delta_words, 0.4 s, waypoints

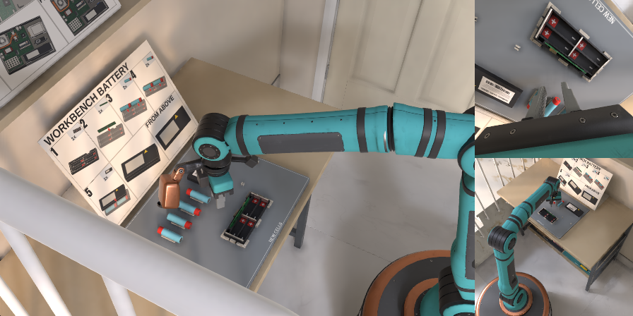R -52 1057 771, 0 100 0, 34 0 -94, 30. Camera 1940, 0 76 65, 100 0 0

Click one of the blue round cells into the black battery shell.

R left 48 down 2 away 33 cw 42
